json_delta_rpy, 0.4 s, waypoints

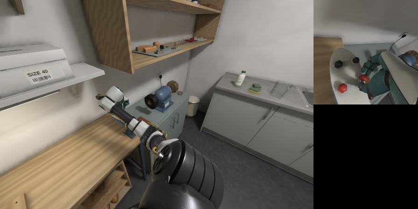R 498 -564 1026, 0 -1 -100, 45 -90 1, 23, tips 15 28 125, 24 66 125, 6 65 125, -10 39 64, -21 39 57. Base. Camera 29 -86 1535, 31 -74 -60, -92 -39 1

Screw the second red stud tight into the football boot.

{"arm": {"position": {"x": -0.1, "y": 0.3, "z": -0.2}, "rotation": {"roll": 0.5, "pitch": -0.4, "yaw": 48.1}, "grip": 0.23, "thumb": {"thumb_x": 0.1, "thumb_y": 0.5, "thumb_z": 0.0}, "index": {"index_x": 0.0, "index_y": 0.2, "index_z": 0.0}, "middle": {"middle_x": 0.0, "middle_y": -0.2, "middle_z": -0.1}, "ring": {"ring_x": 0.0, "ring_y": 1.0, "ring_z": 2.0}, "little": {"little_x": 0.0, "little_y": 0.0, "little_z": 1.9}}, "base": {"forward": 0.1, "left": 0.1, "turn_left": 0.0}}
